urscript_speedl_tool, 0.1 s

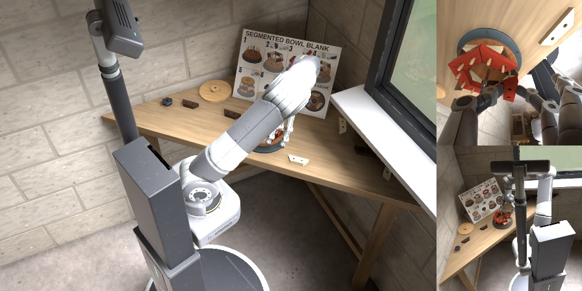R 133 1234 1192, -42 91 -8, 14 -3 -99, 21, tips 0 -22 175, 30 94 177, 0 22 178, -30 94 176. Base. Camera 1355, -4 75 66, 100 6 0

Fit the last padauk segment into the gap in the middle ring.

speedl(in_tool([0.013, -0.002, 0.040, 0.00, 0.00, 0.00]), a=5)
rq_move(245)
set_thumb([0.000, 0.000, 0.000])
set_index([0.000, 0.000, 0.000])
set_middle([0.000, 0.000, 0.000])
set_ring([0.000, 0.000, 0.000])
set_base([0.000, 0.000, 0.00])
